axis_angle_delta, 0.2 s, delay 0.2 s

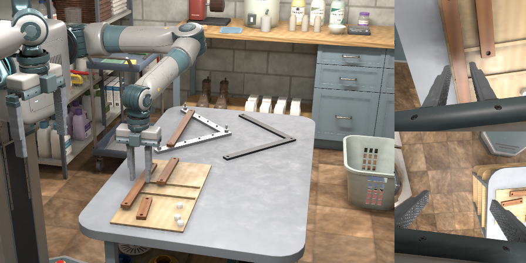R 477 -441 323, 0 0 -100, 0 100 0, 128. L 486 -38 45, 0 1 -100, 97 22 0, 39. Base. Camera 1275 -1319 815, -39 84 -38, 91 42 1

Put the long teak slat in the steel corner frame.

right position: 0.0 0.2 0.1; rotation: -0.72 -0.65 0.26 0.1
left position: 0.1 -0.3 -1.6; rotation: -0.78 -0.62 0.09 0.4
base: 0.0 0.0 0.0
